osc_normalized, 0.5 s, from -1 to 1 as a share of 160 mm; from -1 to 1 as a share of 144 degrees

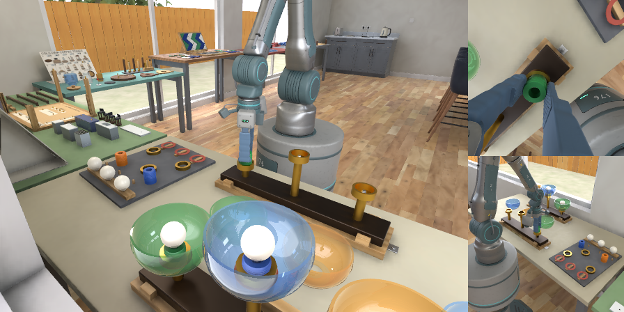R 335 143 114, 0 0 -100, -62 -78 0, 36. Base. Camera 737 805 484, -43 -79 -44, -88 47 1

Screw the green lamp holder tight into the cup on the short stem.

[-0.038, 0.103, -0.002, 0.003, -0.001, -0.395, 0.40, 0.000, 0.000, 0.000]
